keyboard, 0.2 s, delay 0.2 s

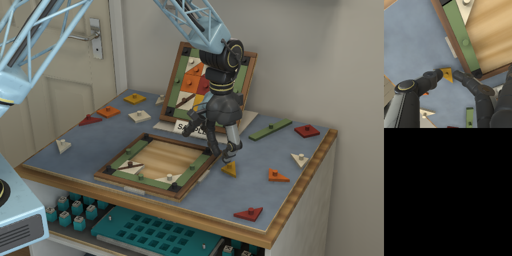R 61 786 1355, 0 100 0, -55 0 84, 20, tips 0 -23 176, 30 124 158, 0 20 178, -30 124 157. Base. Camera 864, -1 47 88, 100 2 0

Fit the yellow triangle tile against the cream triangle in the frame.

> d2 w1 x1
